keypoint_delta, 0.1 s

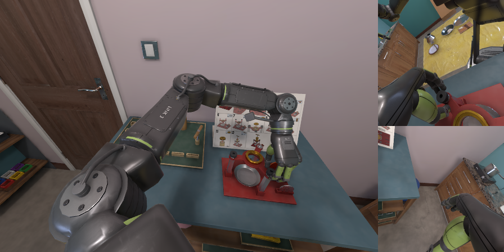R 495 323 -62, 0 100 0, 77 0 63, 96, tips 15 -12 123, 21 106 124, 4 106 125, -13 107 122, -28 104 102. L 277 423 291, -1 100 1, -6 -1 100, 30, tips 14 -25 124, 24 -69 125, 6 -70 125, -10 -40 65, -21 -39 59. Base. Head 51 38. Camera 574, 0 62 79, 100 0 0

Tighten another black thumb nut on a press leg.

R500500500 L499499501474500494526499502t500500500i500500500m500500500r500500501l500500500 B500500500
